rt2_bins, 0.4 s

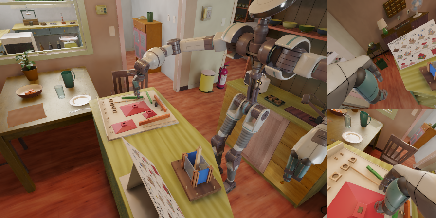R 685 -441 91, 10 26 -96, -13 -95 -27, 38, tips 21 24 154, 30 82 155, 6 82 155. L 579 633 347, 0 0 -100, -98 -20 0, 15, tips 21 -33 153, 23 -83 155, 8 -54 93. Base. Camera 1108 766 822, -40 -72 -56, -88 47 2

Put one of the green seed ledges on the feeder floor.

0 126 62 113 128 138 98 208 128 133 128 128 125 128 128 126 128 128 128 128 128 128 128 224 128 128 128 128 128 128 128 128 128 128 128 128
